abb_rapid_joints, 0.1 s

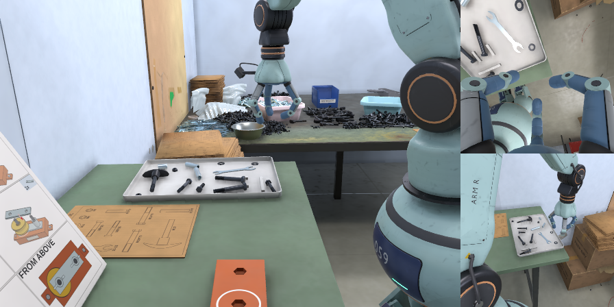R joints 68 15 113 13 48 76, 154 -396 132, 0 0 -100, -89 -46 0, 50, tips 0 -41 143, 25 14 133, -25 14 133. Torso joints 206. Base. Camera 416 561 351, -14 -94 -30, -99 16 -3
MoveAbsJ [67.6,15.2,113.4,13.2,48.1,76.3], vmax, fine, tool0;
g_MoveTo 49.8;
Set_thumb [0.0,-40.6,142.5];
Set_index [25.3,14.3,133.0];
Set_middle [-25.2,14.4,133.1];
Set_torso [206.2];
Set_base [0.0,0.0,0.0];

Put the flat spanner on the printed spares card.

MoveAbsJ [63.0,17.3,112.4,13.1,46.3,60.2], vmax, fine, tool0;
g_MoveTo 34.0;
Set_thumb [0.0,-27.6,132.5];
Set_index [20.3,11.3,132.0];
Set_middle [-20.2,11.4,132.0];
